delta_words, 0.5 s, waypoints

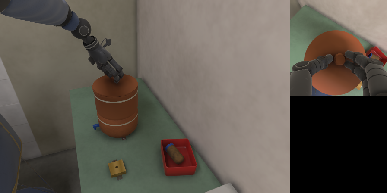R -142 442 826, 37 90 24, 73 -12 -68, 31, tips 0 -27 176, 15 26 178, -15 27 178. Base. Camera 761, 1 56 83, 100 -1 0

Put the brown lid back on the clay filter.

R left 1 up 8 near 1 open 21t500489501i500510500m500509500 B500500500
